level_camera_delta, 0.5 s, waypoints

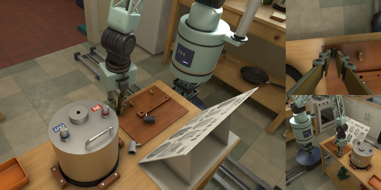R -53 686 621, -2 100 3, 87 0 49, 17. Camera 720, 6 69 72, 100 -9 0

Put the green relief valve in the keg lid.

R492381497480518469483
